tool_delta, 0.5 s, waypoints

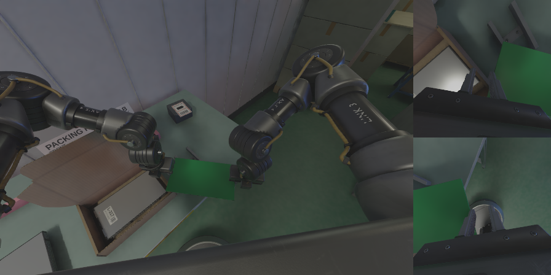R 138 588 249, 3 99 16, 99 -1 -13, 30. L -173 587 291, 2 98 18, 99 0 -12, 30. Camera 692, 0 78 63, 100 0 0

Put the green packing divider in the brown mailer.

R540465506507501471502 L462484493503499471502
